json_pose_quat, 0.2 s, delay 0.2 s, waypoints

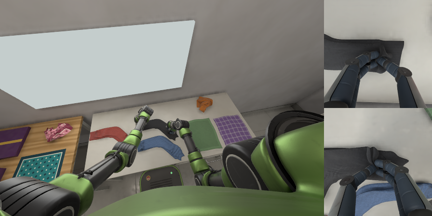R 435 -158 823, 0 0 -100, -71 -70 0, 0, tips 0 -12 144, 12 1 146, -12 1 146. L 540 85 823, 0 0 -100, 3 100 0, 0, tips 0 6 145, 12 -6 147, -12 -6 146. Base. Head -11 57. Camera 102 -14 1750, 53 -10 -84, -19 -98 0
{"right": {"position": [0.435, -0.158, 0.823], "rotation": [0.000, -0.922, 0.386, -0.002], "gripper": 0.000, "thumb": [0.000, -0.012, 0.144], "index": [0.012, 0.001, 0.146], "middle": [-0.012, 0.001, 0.146]}, "left": {"position": [0.540, 0.085, 0.823], "rotation": [0.002, 0.016, 1.000, -0.002], "gripper": 0.000, "thumb": [0.000, 0.006, 0.145], "index": [0.012, -0.006, 0.147], "middle": [-0.012, -0.006, 0.146]}, "base": [0.000, 0.000, 0.000], "head": [-0.188, 0.996]}

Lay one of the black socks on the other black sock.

{"right": {"position": [0.433, -0.157, 0.823], "gripper": 0.001, "thumb": [0.000, -0.016, 0.143], "index": [0.012, 0.014, 0.146], "middle": [-0.012, 0.014, 0.146]}, "left": {"position": [0.539, 0.084, 0.823], "thumb": [0.000, 0.013, 0.143], "index": [0.012, -0.014, 0.145], "middle": [-0.012, -0.015, 0.145]}, "base": [0.000, -0.001, 0.000]}
